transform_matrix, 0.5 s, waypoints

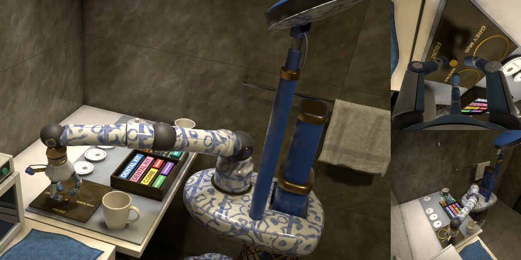R 576 336 888, 0 -17 -99, 1 -99 17, 36, tips 0 -26 146, 23 13 146, -23 13 146. Base. Camera -69 1313 1798, 19 -85 -48, -95 -28 11
matrix: 1.000 0.005 0.003 0.576 0.006 -0.985 -0.170 0.336 0.002 0.170 -0.985 0.888; gripper: 0.036; thumb: 0.000 -0.026 0.146; index: 0.023 0.013 0.146; middle: -0.023 0.013 0.146
base: 0.000 0.000 0.000

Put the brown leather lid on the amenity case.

matrix: 1.000 0.005 0.003 0.571 0.006 -0.985 -0.170 0.337 0.002 0.170 -0.985 0.866; gripper: 0.027; thumb: 0.000 -0.023 0.145; index: 0.019 0.011 0.145; middle: -0.019 0.011 0.145
